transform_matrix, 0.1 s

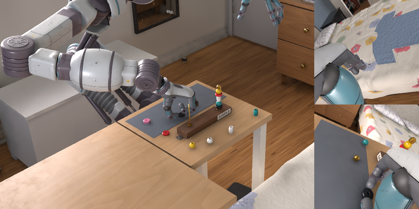R 594 -421 9, 3 3 -100, 65 76 4, 10, tips 24 36 133, 26 78 135, 9 54 89. L 745 -52 268, 0 0 -100, -100 0 0, 119, tips 22 14 152, 30 -130 154, 6 -130 154. Camera 1356 -1842 1058, -44 73 -52, 87 48 -7
right matrix: -0.761 0.648 0.026 0.594 0.648 0.761 0.034 -0.421 0.003 0.043 -0.999 0.009; gripper: 0.010; thumb: 0.024 0.036 0.133; index: 0.026 0.078 0.135; middle: 0.009 0.054 0.089
left matrix: 0.001 -1.000 0.000 0.745 -1.000 -0.001 0.000 -0.052 0.000 0.000 -1.000 0.268; gripper: 0.119; thumb: 0.022 0.014 0.152; index: 0.030 -0.130 0.154; middle: 0.006 -0.130 0.154

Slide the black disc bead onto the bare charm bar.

right matrix: -0.738 0.674 0.027 0.595 0.674 0.738 0.033 -0.423 0.003 0.043 -0.999 0.035; gripper: 0.008; thumb: 0.024 0.037 0.133; index: 0.026 0.077 0.135
left matrix: 0.001 -1.000 0.000 0.744 -1.000 -0.001 0.000 -0.051 0.000 0.000 -1.000 0.268
